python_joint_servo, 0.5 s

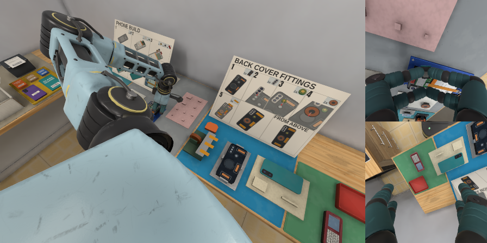R joints 106 31 -91 74 -79 101 134, 545 -163 331, 0 0 -100, 0 100 0, 112, tips 19 -66 131, 19 66 131, -19 66 131, -19 -66 131. L joints 49 103 -86 111 -105 65 -121, 252 534 46, -17 18 -97, -73 -69 0, 4, tips 19 10 109, 19 -11 110, -19 -6 108, -19 7 108. Torso joints 737. Base. Head 58 55. Camera 92 63 624, 30 48 -82, 85 -53 0
right.servo_j([1.847, 0.540, -1.584, 1.296, -1.376, 1.759, 2.343])
right.gripper.move(0.112)
right.move_thumb(0.019, -0.066, 0.131)
right.move_index(0.019, 0.066, 0.131)
right.move_middle(-0.019, 0.066, 0.131)
right.move_ring(-0.019, -0.066, 0.131)
left.servo_j([0.850, 1.796, -1.503, 1.945, -1.835, 1.136, -2.109])
left.gripper.move(0.004)
left.move_thumb(0.019, 0.010, 0.109)
left.move_index(0.019, -0.011, 0.110)
left.move_middle(-0.019, -0.006, 0.108)
left.move_ring(-0.019, 0.007, 0.108)
torso.move(0.737)
base.move(0.000, 0.000, 0.000)
head.move(1.012, 0.961)

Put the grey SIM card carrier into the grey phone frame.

left.servo_j([0.799, 1.837, -1.537, 1.990, -1.914, 0.990, -2.362])
left.gripper.move(0.000)
left.move_thumb(0.019, 0.007, 0.107)
left.move_index(0.019, -0.006, 0.106)
left.move_middle(-0.019, -0.005, 0.107)
left.move_ring(-0.019, 0.005, 0.107)
